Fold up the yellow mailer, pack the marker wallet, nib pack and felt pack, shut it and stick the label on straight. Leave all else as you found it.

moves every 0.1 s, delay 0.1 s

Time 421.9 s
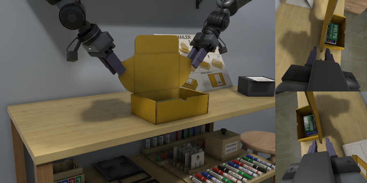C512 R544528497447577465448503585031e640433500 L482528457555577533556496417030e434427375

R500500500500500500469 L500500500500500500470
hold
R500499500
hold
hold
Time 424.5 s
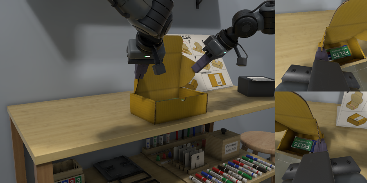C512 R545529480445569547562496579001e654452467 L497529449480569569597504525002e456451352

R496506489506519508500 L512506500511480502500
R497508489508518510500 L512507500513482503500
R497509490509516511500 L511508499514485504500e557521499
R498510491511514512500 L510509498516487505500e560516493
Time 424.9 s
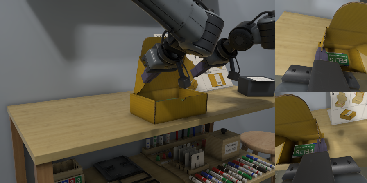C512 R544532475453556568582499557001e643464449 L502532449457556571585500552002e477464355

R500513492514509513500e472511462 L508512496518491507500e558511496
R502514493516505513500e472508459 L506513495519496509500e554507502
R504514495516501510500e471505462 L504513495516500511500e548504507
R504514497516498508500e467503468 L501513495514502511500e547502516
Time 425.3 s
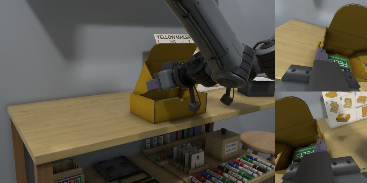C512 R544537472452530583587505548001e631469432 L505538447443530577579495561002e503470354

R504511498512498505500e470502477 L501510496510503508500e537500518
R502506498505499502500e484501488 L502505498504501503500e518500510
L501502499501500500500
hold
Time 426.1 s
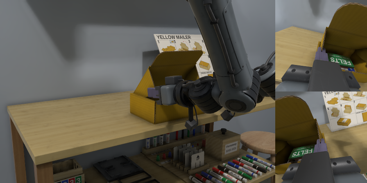C512 R545541471448514584585504552001e620469422 L505541445443515581581497558002e518470360

hold
hold
hold
L500498497497501498500
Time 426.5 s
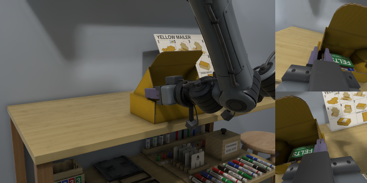C512 R545541471448515584585503552001e621469422 L506541445443515581581496558025e518470360

L503494490492502495500
L505492482487502494500
L507491481486503493500
L498485484486506492500
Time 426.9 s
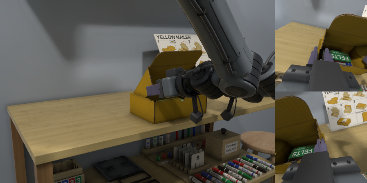C512 R545541471449515584586503552001e620469422 L507539440447531579583498556025e508469350

L486479484486509491500
L479474485486512492522
L480469491485517496500
L483466498485520501500e435465490
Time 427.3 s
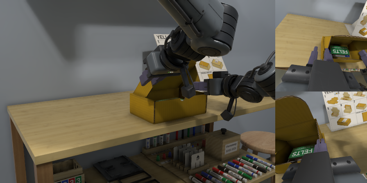C512 R545541471449515584586503552001e620469422 L502529433464554576590500543025e484460335

L487468503486522507500
L492471507487523510500
L494474509488522512500
L495475510489522513500
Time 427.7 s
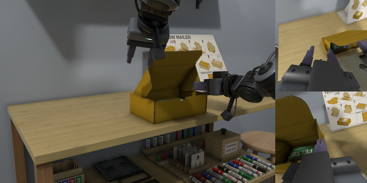C512 R545541471448515584586503552001e620469422 L496515434482568572598517508047e460446332

L499476512490522513500
L505477516491522513500
L517481523491522513500
L529485528493521513500e504520533
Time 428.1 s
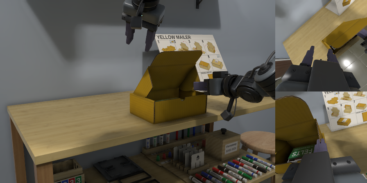C512 R545541471449515584586503552001e620469422 L497505440491576565589536471047e450440337

L538489532495519512500e514530541
L540493533496517511500e521532546
L539497531497514510500
L534504525498511507500
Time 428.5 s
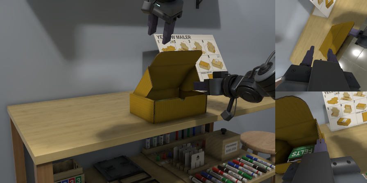C512 R545541471449515584586503552001e620469422 L514501455494579561569547445047e455451354

L526515517499506504500
L518523507
L512524498
L508524491
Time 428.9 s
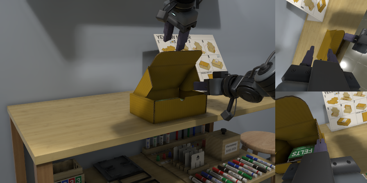C512 R545541471449515584586503552001e620469422 L524508461495580560562550439047e463458368

L505525491
L503528495499501499500
R500499500500500500500 L500529500498501499500
L498528504496502498500
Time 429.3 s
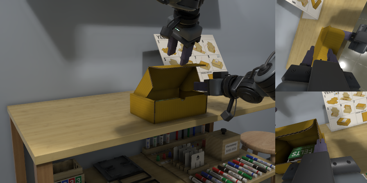C512 R545541471449515585586503551001e620469422 L527518458496580560562548438046e466460366

L497525508494503496500
L495520508493503496500
L495512505
L498502500500500500500
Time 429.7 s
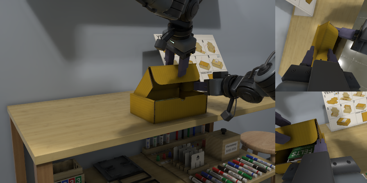C512 R545541471449515585586503551001e620469422 L526527461502585553562540433047e469461363

L501493495504498502500
R500499499 L502487493506497503500
L500483495506497503500
L498484498504498503500
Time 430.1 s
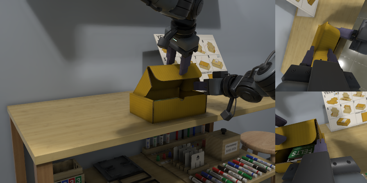C512 R545541471449515585586503551001e620469422 L527524458499582557562546436047e468461363

L499491500
hold
L500500500
hold
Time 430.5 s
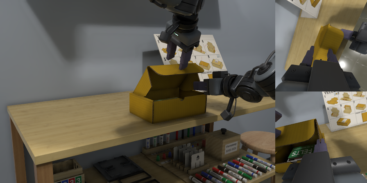C512 R545541471449515585586503551001e620469422 L526520458496581559562548438047e467460365

hold
R500500500500500501518
hold
hold
hold
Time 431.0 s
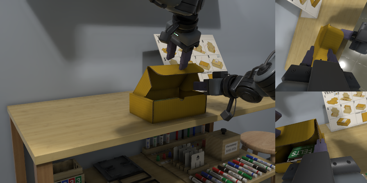C512 R545541471449515585586502551001e620469422 L526520458496581559562548438047e466460365

hold
hold
R501500499
R507498489
R515496478499499500500e519495483
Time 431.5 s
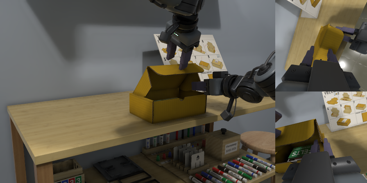C512 R545541471449515585586503551019e620469422 L526520458496581559562548438047e466460365

R517497485497492496500e545492499
R514498501494482492500e564489532
R511499514493477490500e565484555
R509499516492476489500e555479563
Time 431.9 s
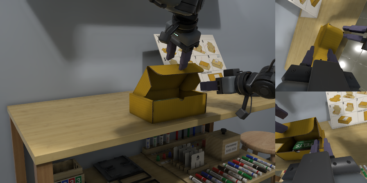C512 R551540466439522577579501562019e638466424 L526521458496581559562548438047e466460365

R506500516492476489500
R505501519492477490500
R497501522495484493500
R486501523498493497500
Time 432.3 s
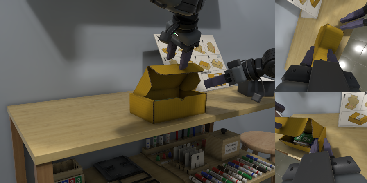C512 R555540473422541548552499585019e657456451 L526520458496581559562548438047e466460365

R480504516
R481506508
R489508502
R496510499 L500501500
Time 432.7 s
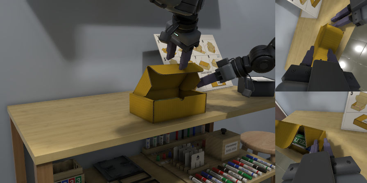C512 R548541480421543542547500588019e654456457 L526520458496581559562548438047e466460365

R501508498 L500507501498502499500
L500514503496504497500e500500494
L499517505494504496500
L498517507493504496500
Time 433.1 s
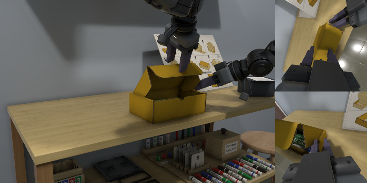C512 R547544480420543543547500588019e652458456 L526523459500582557561545435047e467460363

L498515507494504496500
L499515507496502497500
L501516504500500499500
L503515499504499502500
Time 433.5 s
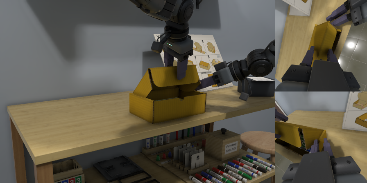C512 R547544480420543543547500588019e652458456 L526530462507587549560536428047e471462363

L502511497504499503500
hold
hold
hold
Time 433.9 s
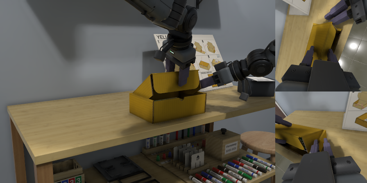C512 R547544480420543543547500588019e652458456 L527534461504585553560540431048e471462364

L501505501501498501500
L502509500503497502500
L502510499503498502500
L502510498501499500507
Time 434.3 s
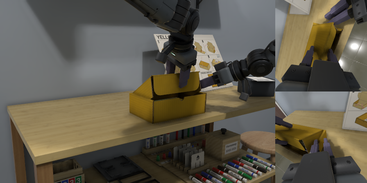C512 R547544480420543543547500588019e652458456 L527536461502584554561542433048e471463364

L504510496496502496500
L505510494490504493500
L504507494487505492500
L504506494486506491500
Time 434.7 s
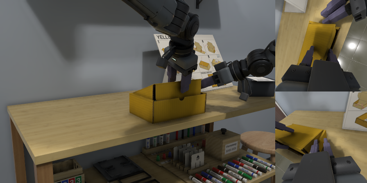C512 R547544480420543543547500588019e652458456 L528540459506587549561536429048e473463363

L502506495486506491500e512505507
L502508494487506491500
L501511494487506492500
L502513494488505493500
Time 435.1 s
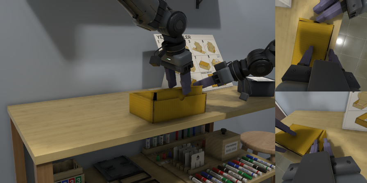C512 R547544480420543543547500588019e652458456 L529542457522593530557513419055e478465366

L501509496
L501504498498501499500
hold
hold
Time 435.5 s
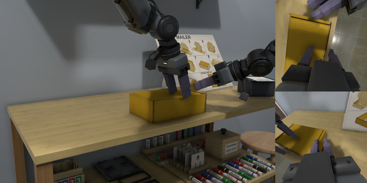C512 R547544480420543543547500588019e652458456 L530546456529594519554501416055e481466371

R520492502502499497510 L497486504500499501460
R540482506506499494500 L492472510502499504460
R551481514511499490500e532471514 L487474524504498507460
R551487517514498488500e527473514 L480483532505497510500
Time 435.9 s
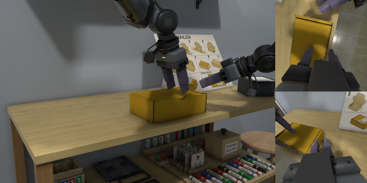C512 R555540481422545544546494589019e659452458 L528540457526594521554503416055e480466371

R550490519515498488500e524475510 L476487535506497512500
R550491518515498487500e521476507 L477489534507497512460
R551490518516498487500e518476506 L476489534507497512468
R551490519516498487500e516478506 L476489533506497512500
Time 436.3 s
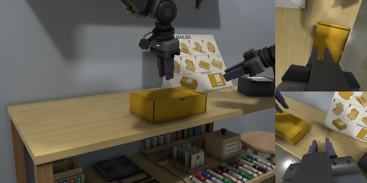C512 R578535489430549552539466586029e670440463 L519533472509595530556520420018e477465379

R550491519516498487500e514480505 L486493520504498507500
R551491518516498487500 L496498506
R551491516515498487500
R550490518515499487500
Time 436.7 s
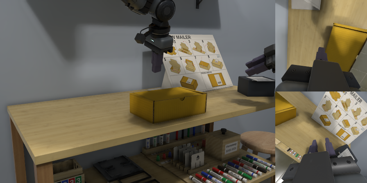C512 R601530498438548561527439575029e677431465 L512530481498594535556531423000e474462385

R550489520516499487500
R550489518516498487500
R551490518516498487500
R547490517514498488500
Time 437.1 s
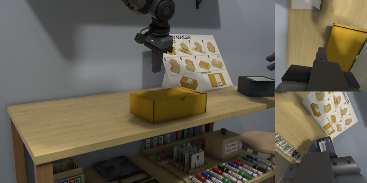C512 R624525506445545571510419558029e681424466 L512530481498593535556531423000e474462385

R528494510509499493500
R509498504
hold
hold
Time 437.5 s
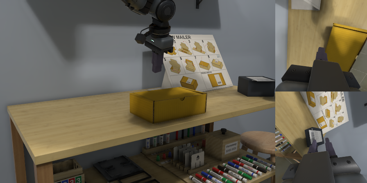C512 R637522510448540576499412547029e682422465 L512530481498593535556531423000e474462385

R496515503505505498500
R492529506509509496500
R488534505510510496500
R490532508511510496500
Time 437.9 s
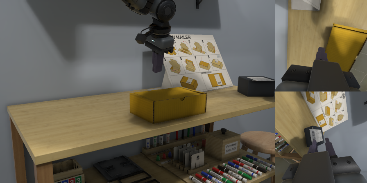C512 R636529512455536582500409540029e679432460 L512530481498594535556531423000e474462385

R491528509509509496500
R491523509507507497500
R494515513504505498500e477522486
R495509515e488511493
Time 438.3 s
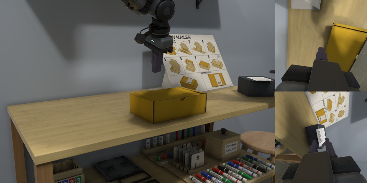C512 R631541516467526591499404527029e664451449 L512530481498594535556531423000e474462385

R496506516e492507500
R495504515500500500500
R496502509
R499501503
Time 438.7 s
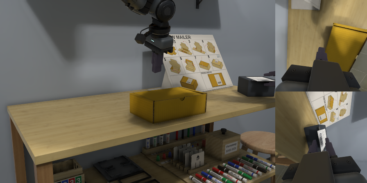C512 R629544522470525592499403526029e659455448 L512530481498593535556531423000e474462385

hold
R500500500500500500470
hold
hold
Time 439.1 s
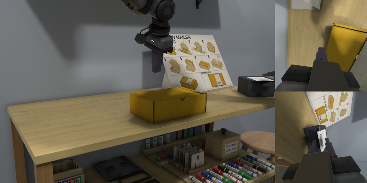C512 R629544523470525592499403526029e659455448 L512530481498593535556531423000e474462385

hold
hold
hold
hold
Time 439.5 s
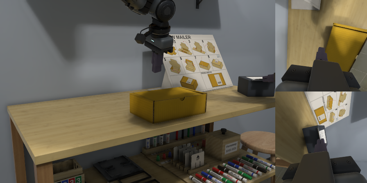C512 R629543523469524592499403524000e659455448 L512530481498593535556531423000e474462385

hold
hold
R500487499500500500500
R499470499502500500500
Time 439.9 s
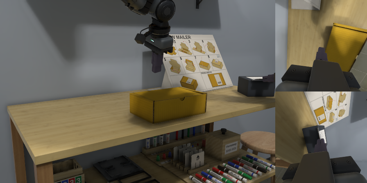C512 R629543523469523592499403524000e659455448 L512530481498593535556531423000e474462385

R497463496504499500500e527478503
R491465493505499500500e521483495
R476477485503497500500e512492485
R462490476502494500500e502501482
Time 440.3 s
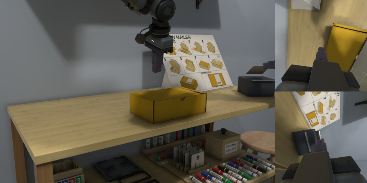C512 R625528521468518593499402518000e669447449 L512530481498593535556531423000e474462385

R454498471501493501500
R452501469501492501500
R452503469500492500500
R452504469500492500500
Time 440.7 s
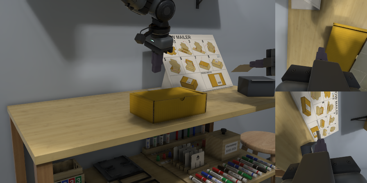C512 R605527508458516589497401517000e668449443 L512530481498593535556531423000e474462385

R452503469500492500500
R452503469500492500500
R453503469500492500500
R452503468500492500500
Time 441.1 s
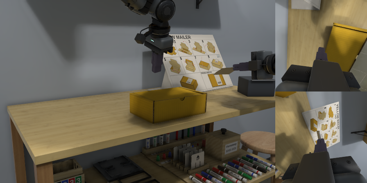C512 R584528494448517584495401516000e662455439 L512530481498593535556531423000e474462385

R452503469500493500500e479513495
R452503469500493500500
R452503469500492500500 L500500500
R453503468500492500500
